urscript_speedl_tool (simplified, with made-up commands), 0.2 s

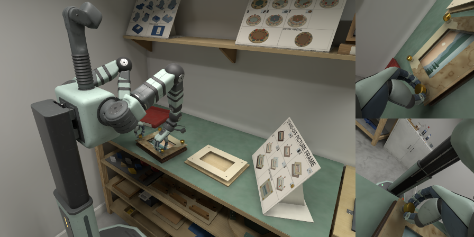R -92 683 1025, 0 100 0, -85 0 -53, 19, tips 13 22 104, 20 53 105, 5 54 105, -8 36 47. L -237 681 1180, 0 100 0, -62 0 -78, 20, tips 13 -23 104, 20 -56 106, 6 -55 105, -9 -36 47. Base. Camera 1617, 0 43 90, 100 1 0

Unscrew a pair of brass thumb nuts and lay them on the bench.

right: speedl(in_tool([-0.001, 0.000, -0.010, 0.00, 0.03, -0.66]), a=5)
right: rq_move(242)
right: set_thumb([0.005, 0.019, -0.006])
right: set_index([0.000, 0.000, 0.000])
right: set_middle([0.000, -0.009, -0.001])
right: set_ring([0.000, 0.000, 0.000])
left: speedl(in_tool([0.001, 0.001, -0.007, 0.00, 0.03, -0.66]), a=5)
left: rq_move(239)
left: set_thumb([0.000, 0.000, 0.000])
left: set_index([0.000, 0.000, 0.000])
left: set_middle([0.000, 0.000, 0.000])
left: set_ring([0.000, 0.000, 0.000])
set_base([0.000, 0.000, 0.00])
